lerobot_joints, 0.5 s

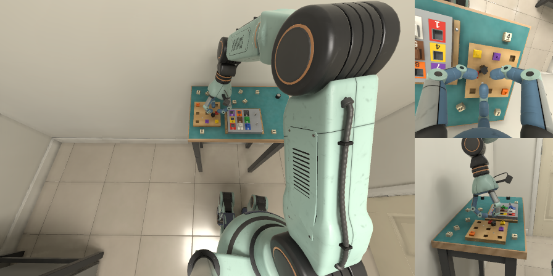R joints -20 35 87 12 61 -62, 434 230 849, -28 15 -95, 25 96 8, 26, tips 0 -21 133, 18 10 133, -18 10 133. Torso joints 203. Base. Camera 36 216 1429, 41 5 -91, 11 -99 0
{"j1.pos": -20.1, "j2.pos": 34.8, "j3.pos": 86.9, "j4.pos": 11.7, "j5.pos": 61.3, "j6.pos": -62.5, "grip.pos": 18, "thumb_x.pos": 0.0, "thumb_y.pos": -21.0, "thumb_z.pos": 132.8, "index_x.pos": 18.0, "index_y.pos": 10.4, "index_z.pos": 132.8, "middle_x.pos": -18.1, "middle_y.pos": 10.3, "middle_z.pos": 132.8, "t1.pos": 203.4, "forward.pos": 0.0, "left.pos": 0.0, "turn_left.pos": 0.0}

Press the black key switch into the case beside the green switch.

{"j1.pos": -19.4, "j2.pos": 36.3, "j3.pos": 86.1, "j4.pos": 13.4, "j5.pos": 62.0, "j6.pos": -68.5, "grip.pos": 18, "thumb_x.pos": 0.0, "thumb_y.pos": -20.9, "thumb_z.pos": 132.8, "index_x.pos": 18.6, "index_y.pos": 10.3, "index_z.pos": 132.9, "middle_x.pos": -18.1, "middle_y.pos": 10.9, "middle_z.pos": 133.0, "t1.pos": 203.4, "forward.pos": 0.0, "left.pos": 0.0, "turn_left.pos": 0.0}
